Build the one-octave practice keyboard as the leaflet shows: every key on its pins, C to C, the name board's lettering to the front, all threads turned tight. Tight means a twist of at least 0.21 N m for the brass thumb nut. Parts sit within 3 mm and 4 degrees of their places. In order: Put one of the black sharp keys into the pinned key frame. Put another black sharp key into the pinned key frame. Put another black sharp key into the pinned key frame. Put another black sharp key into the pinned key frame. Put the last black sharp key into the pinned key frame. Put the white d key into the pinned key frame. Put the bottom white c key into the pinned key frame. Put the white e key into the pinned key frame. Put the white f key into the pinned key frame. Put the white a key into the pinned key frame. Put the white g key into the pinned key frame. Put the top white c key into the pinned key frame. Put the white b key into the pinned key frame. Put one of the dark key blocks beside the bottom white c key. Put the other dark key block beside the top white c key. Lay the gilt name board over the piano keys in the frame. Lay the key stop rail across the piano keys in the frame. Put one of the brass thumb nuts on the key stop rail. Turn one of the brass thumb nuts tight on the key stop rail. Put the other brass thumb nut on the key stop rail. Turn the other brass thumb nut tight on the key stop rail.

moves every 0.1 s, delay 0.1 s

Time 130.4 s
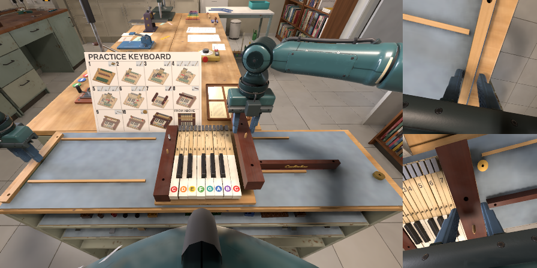C545 R530591341501600497600499501040e592528301 L361615331500600499400500500028e370552257 E500545

R500504500
R500502500
hold
hold
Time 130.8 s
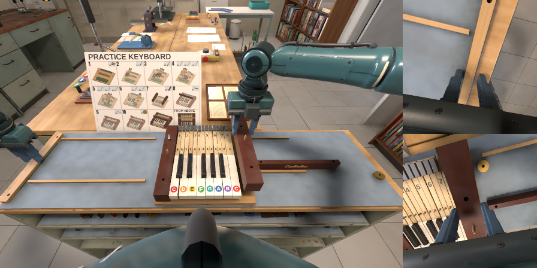C545 R530592341501600497600499501040e592529301 L361615331500600499400500500028e370552257 E500545

R500503499
R500508499
R500513500
R499516500499500500500
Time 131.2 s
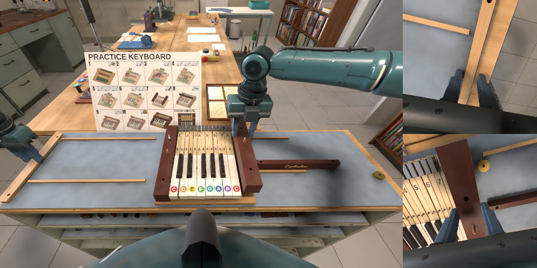C545 R530596341501600497600499501040e591531301 L361615331500600499400500500028e370552257 E500545

R499517500498500500500
R500517501498500500500e497506502
R500516501498500500500e495505503
R500514500
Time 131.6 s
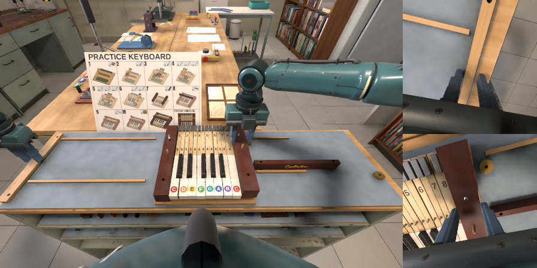C545 R530604341501600494600499501040e590534302 L361615331500600499400500500028e370552257 E500545

R500510499
R500506500
R500503500
hold
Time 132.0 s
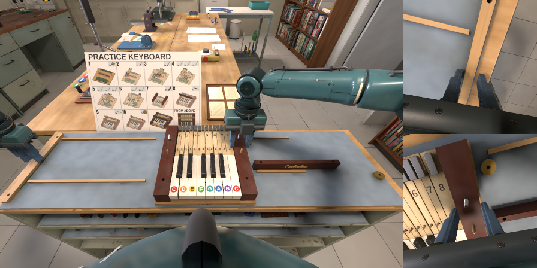C545 R530607341501600494600499501040e590536302 L361615331500600499400500500028e370552257 E500545

hold
R500501500500500500510
hold
hold
hold
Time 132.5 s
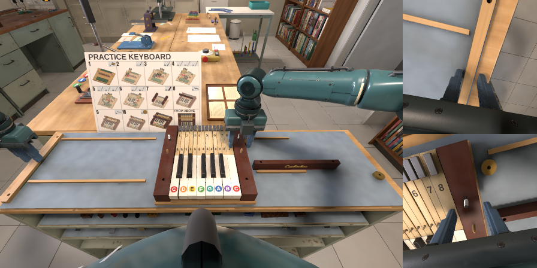C545 R530607341500600495600500501050e590536302 L361615331500600499400500500028e370552257 E500545

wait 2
R500500500
R500497500
R500492500
R500487500
R503486499
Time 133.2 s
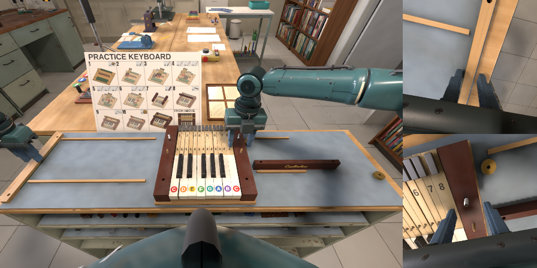C545 R530605341501600494600500501050e590535302 L361615331500600499400500500028e370552257 E500545

R507488498500501499500
R515491496500506499476
R524495493500515499500
R531497491501525499500e525494484
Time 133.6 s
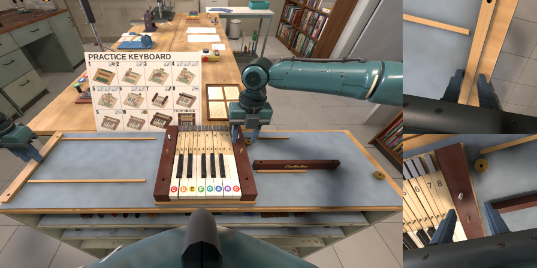C545 R535600340501600495600498494044e596533299 L361615331500600499400500500028e370552257 E500545

R533499491501534499500e527495481
R534499491501539499500e526497480
R535500491502541498500e526498478
R534500490502541498500e525499477
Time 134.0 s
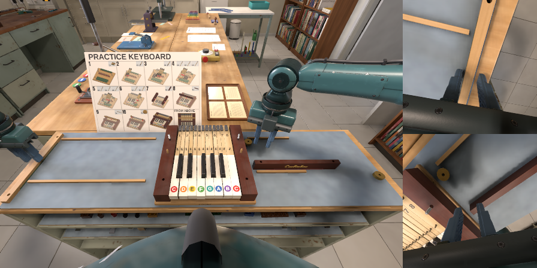C545 R552599335501600497578498438026e608531290 L361615331500600499400500500028e370552257 E500545

R534502490501541499500e523502477
R534504491501541500500e521503477
R534506491501541499500e520503476
R531510491501535499500e516504479
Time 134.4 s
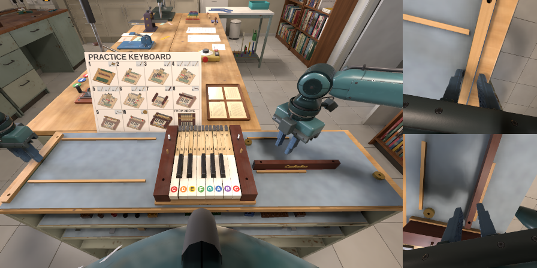C545 R565601331500600499533498406026e618532279 L361615331500600499400500500028e370552257 E500545

R526516493501524500500
R518518495500514500500
R508515498500506500500
R502510500
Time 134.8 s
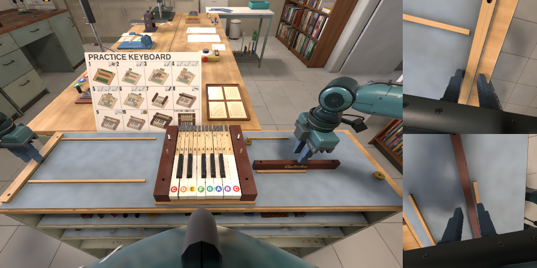C545 R575607329500600499501499400026e622535274 L361615331500600499400500500028e370552257 E500545

hold
hold
hold
hold
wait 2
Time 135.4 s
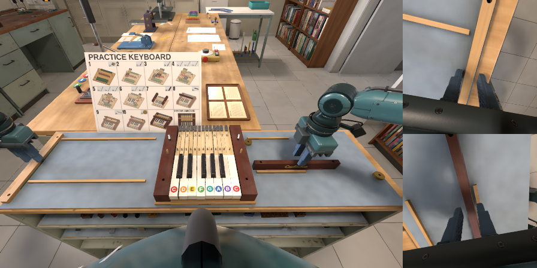C545 R575609329501600500501500400026e622535274 L361615331500600499400500500028e370552257 E500545

hold
R500503501
R499506500
R500510500
R500512500
R500513500
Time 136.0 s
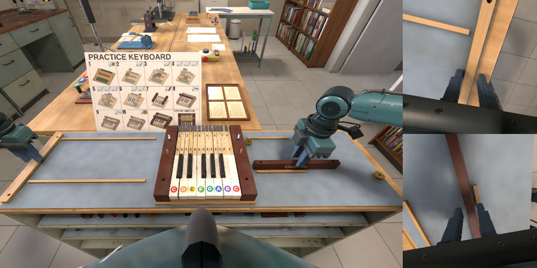C545 R575612329501600499501499400026e621537275 L361615331500600499400500500028e370552257 E500545

R500512500
R501508500
hold
hold
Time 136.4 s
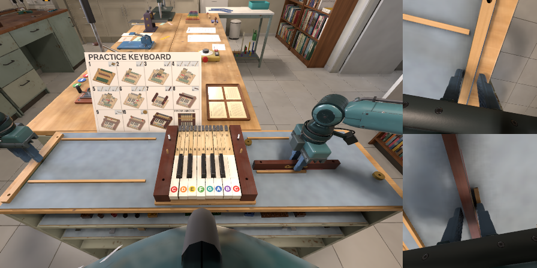C545 R575617329501600499501499400026e621538275 L361615331500600499400500500028e370552257 E500545

R500500499500500500474
hold
R500500500
hold
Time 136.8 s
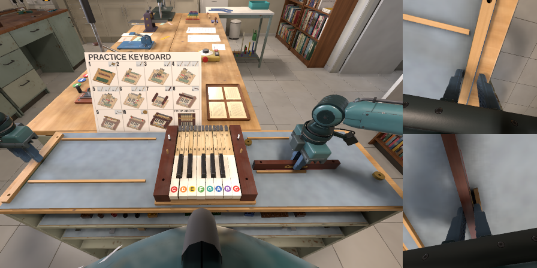C545 R575617329501600500501500400015e621538275 L361615331500600499400500500028e370552257 E500545

hold
hold
R500497500
R500493500
R500488500
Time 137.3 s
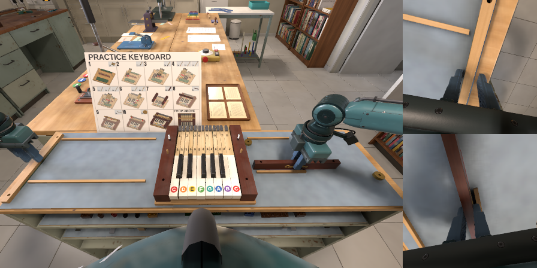C545 R575615329501600499501499400014e621538275 L361615331500600499400500500028e370552257 E500545

R500484501
R499476501
R496469500e499487500
R487461500
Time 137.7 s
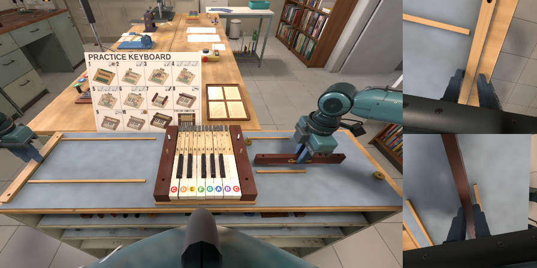C545 R574605329501600500501500400014e622534274 L361615331500600499400500500028e370552257 E500545

R477459501
R465466502
R456475503
R450484503e473486529
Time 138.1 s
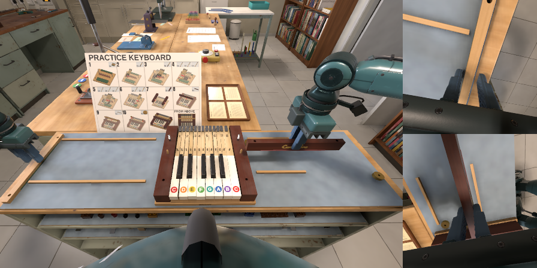C545 R560590330501600500501500400014e616529281 L361616331499600499400499500028e370552257 E500545

R448492503e469488530
R447497503e466492530
R447499503e463495529
R447500503e461497527
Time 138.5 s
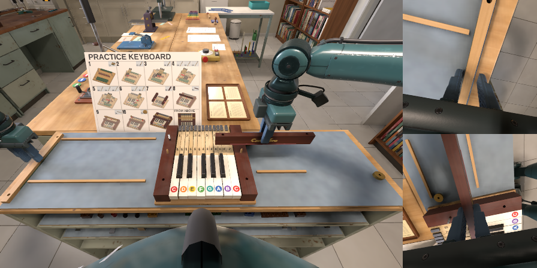C545 R537588331501600499501499400014e600524294 L361615331499600499400499500028e370552257 E500545

R447501503e458498525
R448502503e457500522
R449505503e457502519
R453509503e460504515
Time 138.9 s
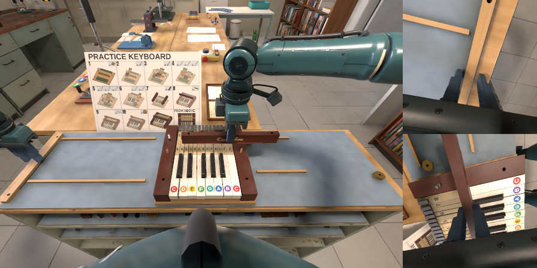C545 R513589332501600499501499400014e581524304 L361615331499600499400499500028e370552257 E500545

R460513503e464508512
R476514502e477507507
R490512501
R498507500
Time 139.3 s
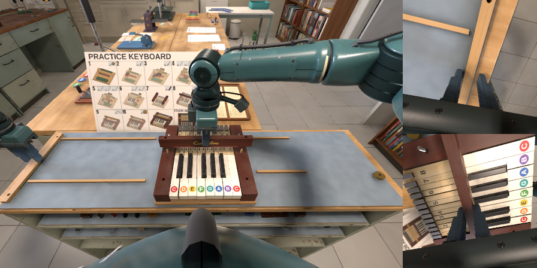C545 R501594333501600499501499400014e570527308 L361615331499600499400499500028e370552257 E500545

hold
R500500500
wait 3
R500502500
R500505500 L501501500
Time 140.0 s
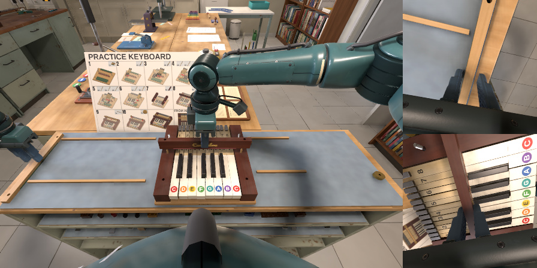C545 R501595333501600500501500400014e570527308 L361615331500600499400500500028e370552257 E500545

R500508500 L501505500499500500500
R500509500 L500508500
R500509500 L499509500
R500509500 L500508500
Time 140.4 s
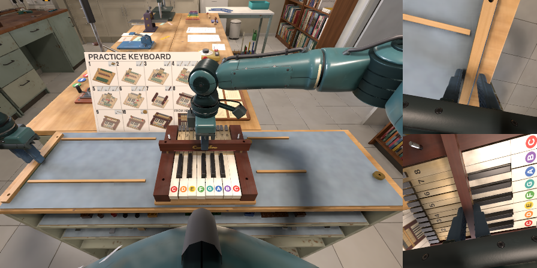C545 R501599333501600500501499400014e570529308 L361617331500600498400500500028e370553258 E500545

R500508500 L500505500
R500506500 L500502500
R500503500
hold
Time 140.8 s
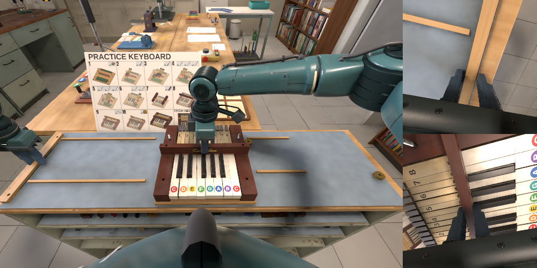C545 R501602333501600500501500400014e570531308 L361619331500600498400500500028e370553258 E500545

L500500500500500500473
hold
hold
hold
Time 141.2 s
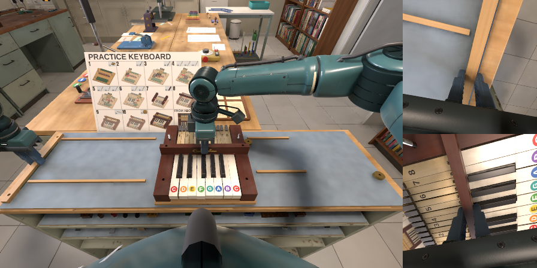C545 R501602333501600500501500400014e570531308 L361619331500600498400500500017e370553258 E500545

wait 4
R501501500
hold
hold
hold
R501501500499500500510 L500497500
L500493500
R500501500 L500489500
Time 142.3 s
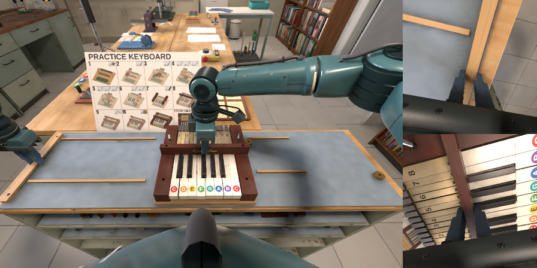C545 R502602333501600499501499400024e570531308 L362618331500600498400500500017e370553258 E500545

R499499500 L500486500
R499495500 L501479500
R500490500 L505471500500501500500
R500484500 L518465502500503500500
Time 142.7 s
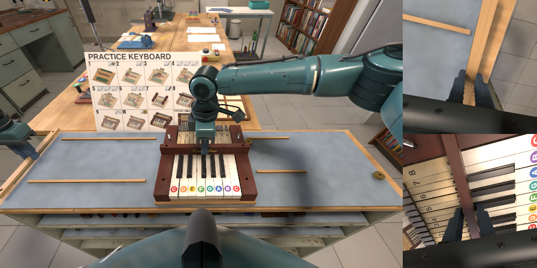C545 R502600333501600499501499400024e570530308 L362609331499600498400499501017e369550257 E500545

R502480500500500500515 L533464504500506499500
R511481499 L546473505500511499500
R522486498e521489493 L554483506500515500500
R537491497500501500500e534491489 L559491506500519500500e506501515
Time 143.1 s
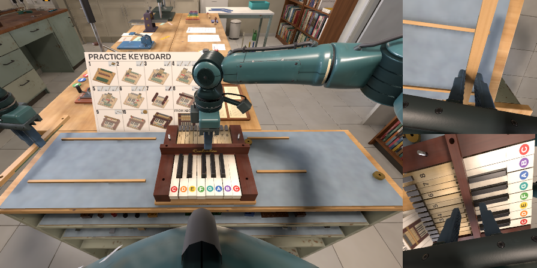C545 R506592333500600499501499400039e575526306 L381596334499600499401499516017e370549260 E500545

R550494495500502500500e545495483 L560497506500522499500e509502518
R557497494500503500500e550498478 L559499506500523499500
R559499494500505500500e549500474 L559500506500523499500
R560500494500506500500e546503471 L559500507500523499500
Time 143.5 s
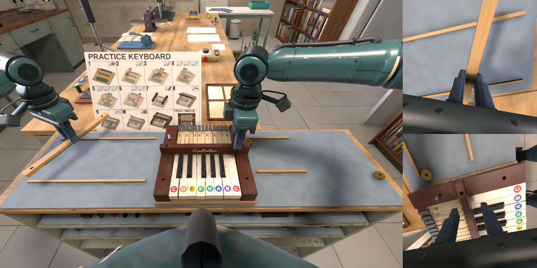C545 R530591330500600499496499400039e597525297 L408596336500600499413500549017e375551270 E500545

R560500494500506499500e545505467 L559500507500523500500
R560500494499506499500e540504465 L559501506500523500500
R560500495499506500500e536505463 L559500506501523499500
R560500495500506500500e532506462 L559500507501523499500
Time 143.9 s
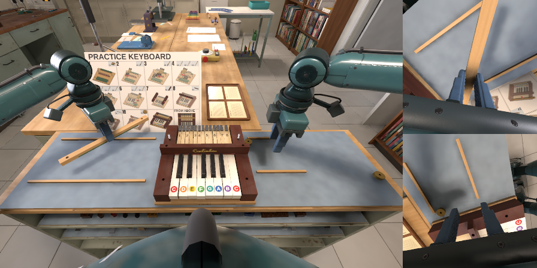C545 R557591328500600499487499401039e615527281 L434596339500600500436500577017e386554283 E500545

R559499494500506499500 L559500506500523500500
R559500494500506499500 L559500506500523500500
R560500495500506500500 L559500506501523500500
R560500495500507500500 L559500506501523499500
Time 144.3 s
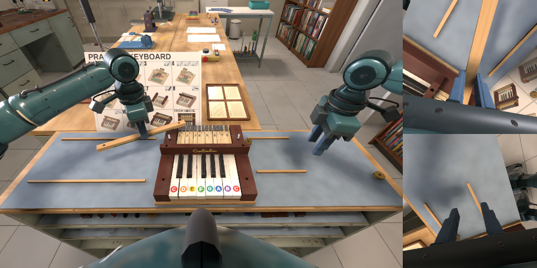C545 R584591325500600499477499403039e627531264 L460596342499600500467500594017e403555297 E500545

R560500494500507499500 L559500507501521499500
R560500494500506499500 L558500507500518500500
R560501495500506499500 L557500506500514500500e548493516
R559505495500506500500 L551500505501509500500
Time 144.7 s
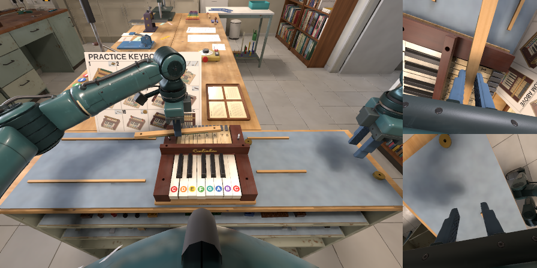C545 R611591323500600499468499405039e631535251 L486596345499600500495500600017e424554306 E500545

R557511494500506500500 L542501504501505499500
R553523495500505499500 L530502503
R545533496500503499500 L517501502
R530539497500502499500 L508501501500500500500
